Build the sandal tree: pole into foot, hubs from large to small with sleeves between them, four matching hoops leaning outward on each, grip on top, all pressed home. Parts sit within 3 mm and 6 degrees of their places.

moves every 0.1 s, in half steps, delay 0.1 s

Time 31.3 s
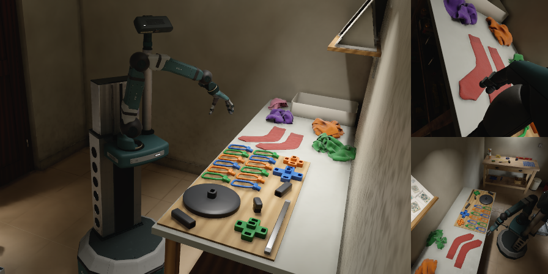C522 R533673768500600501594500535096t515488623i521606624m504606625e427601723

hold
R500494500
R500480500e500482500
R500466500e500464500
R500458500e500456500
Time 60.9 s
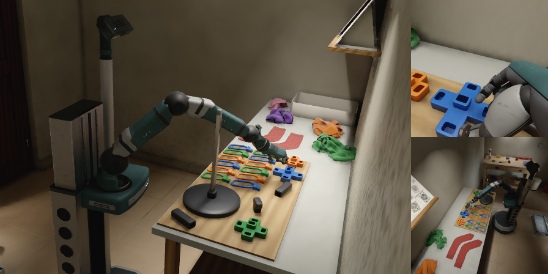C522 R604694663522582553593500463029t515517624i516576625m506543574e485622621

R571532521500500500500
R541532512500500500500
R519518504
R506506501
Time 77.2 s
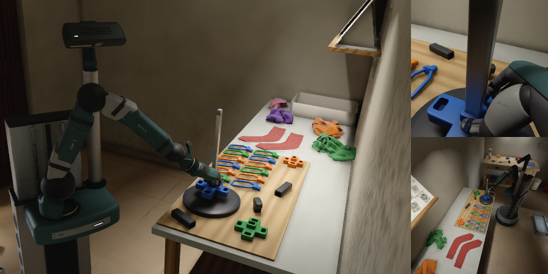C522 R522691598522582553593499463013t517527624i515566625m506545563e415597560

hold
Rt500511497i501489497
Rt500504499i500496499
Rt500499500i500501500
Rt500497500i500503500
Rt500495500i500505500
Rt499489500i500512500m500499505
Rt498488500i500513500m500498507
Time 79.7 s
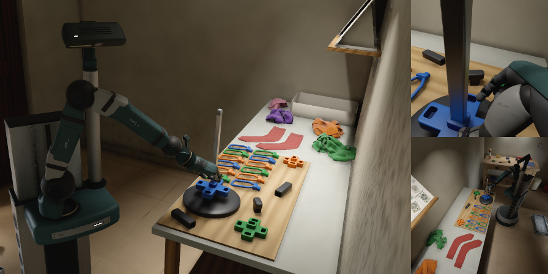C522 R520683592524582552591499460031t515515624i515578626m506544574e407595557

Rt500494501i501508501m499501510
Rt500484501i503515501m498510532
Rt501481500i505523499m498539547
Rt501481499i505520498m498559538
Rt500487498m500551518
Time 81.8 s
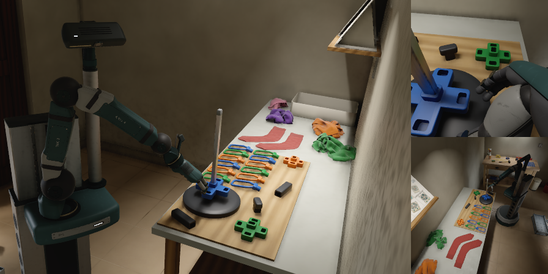C522 R501685579515581557573530439060t515511625i521586626m504584625e394592553

R416532449510536541500t500502500i500496500m500496500
R418530453508538539500i500497500
R425530458508536535500t500502500
R448532469505524526500i500497500m500498500
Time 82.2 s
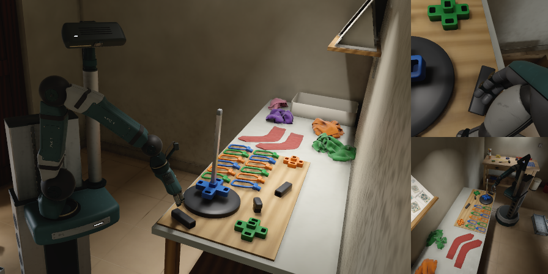C522 R483692570509580560543551426053t515512625i521581626m504580625e387591552

R472532479502514516500i500499500m500499500
R489520489
Rm500501500
hold
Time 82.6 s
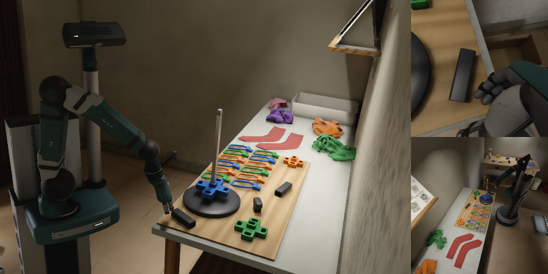C522 R479696567507580560534555423052t515513625i521579626m504579625e388591552

hold
hold
hold
R502520500
R504538502
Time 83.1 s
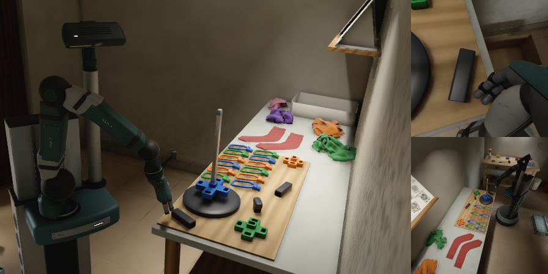C522 R479698567507580560534554423052t515513625i521579626m504580625e389591552

R507540507500498500500
R511532513500496500500
R516518520500494500500
R519506526500494500500
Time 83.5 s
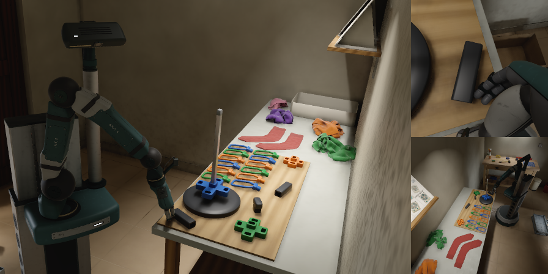C522 R482705570505580560536555424052t515513625i521579626m504580625e397592553

R519500526500494500500
R519496524500494500500
R505482513
R492466503
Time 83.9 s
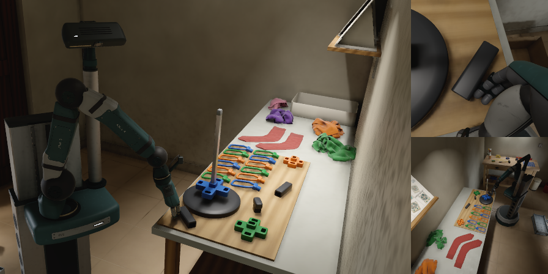C522 R485703574502580560539555426052t515513625i521580626m504580625e399593554

R488456497
R492456499
R498472500
R500490500
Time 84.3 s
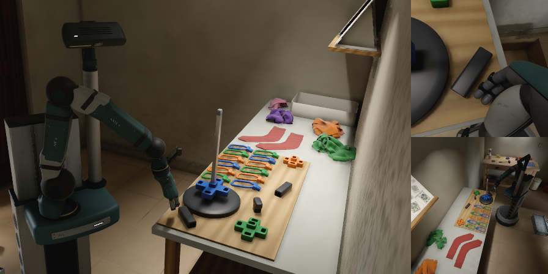C522 R483695574502580560539555426052t515513625i521580626m504580625e392592553

hold
hold
R508494497497488494500
R515490492493472491500
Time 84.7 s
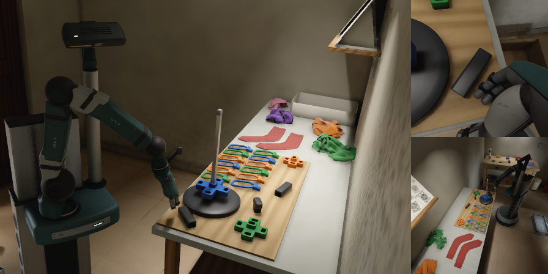C522 R484694574502580559543553427052t515513625i521580626m504580625e392592553

R521490486486456485500
R526492483482444480500
R526496481477438476500
R522502482473438475500
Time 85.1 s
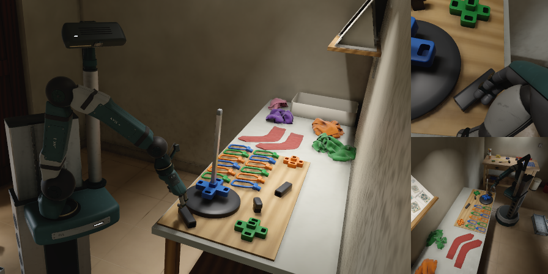C522 R489693570492588546575536444052t515513625i521580626m504580625e393592553

R520506484471440475500
R519508486469442475500
R517510488467442475500
R515510490465442476500
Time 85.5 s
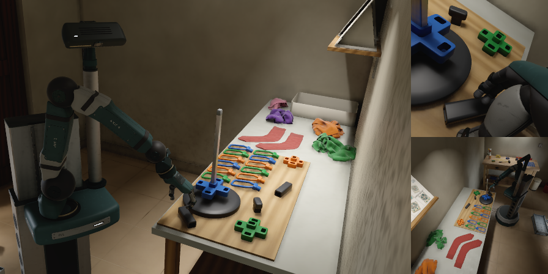C522 R493695566494598521597511479052t515513625i521580626m504580625e394592552

R515508492463444476500
R515508494461446476500
R514510497459448476500
R514514498459450478500
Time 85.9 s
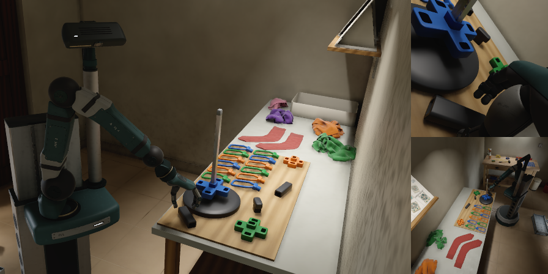C522 R497697563510599492598492520052t515513625i521580626m504580625e396592553

R510522501468462483500
R508526501479476488500
R504518500489488495500
hold
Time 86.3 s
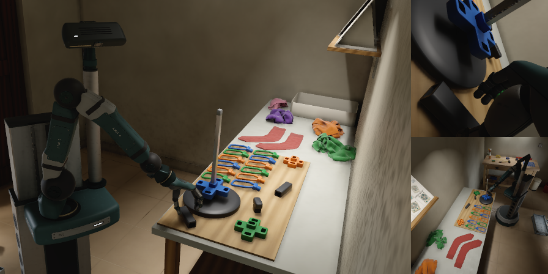C522 R500702563522595478591489541052t515513625i521580626m504580625e400593553

hold
hold
R500520500t500505500i500495500m500495500
R500538500
R502538500500500498500t500505500i500494500m500495500
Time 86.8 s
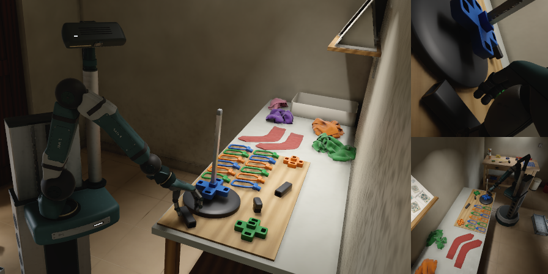C522 R499705563521595478591489541047t515515625i521577626m504578626e403593554

R500526500t500505500i500494500m500495500
R498512500t500505500i500494500m500495500
R500504500t500505500i500493500m500495500
Rt500506500i500493500m500495500
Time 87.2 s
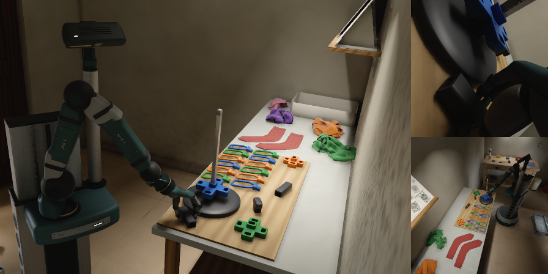C522 R500709563522595478590489541035t515521625i521570626m504571625e407594554

Rt500501500i500498500m500495500
Rt500503499i500497499m500499500
Rt501513497i500491497m500497498
Rt502523494i499485496m500495498
Rt503529491i499481494m500492497
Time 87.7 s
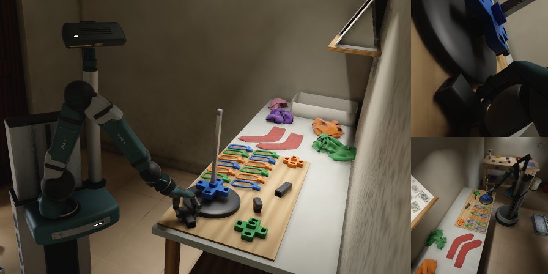C522 R500709563522595478590489541030t515523625i521567626m504568625e407594554

hold
Rm500492497
R500496500
R500484500
